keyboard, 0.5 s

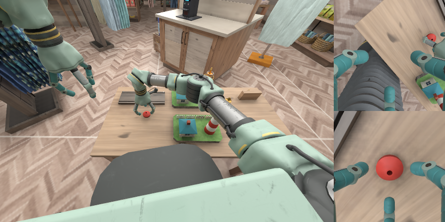R -133 549 436, 0 100 0, 14 0 -99, 67, tips 0 -41 146, 36 21 147, -36 21 147. L -287 261 300, -1 100 0, 11 0 99, 68, tips 0 42 147, 37 -21 147, -37 -21 147. Base. Camera 1339, 0 79 62, 100 0 0

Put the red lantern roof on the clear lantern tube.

R> d3 f26 w1 x13 thumb 0 8 0 index -10 -4 -1 middle 9 -5 -1 L> x1
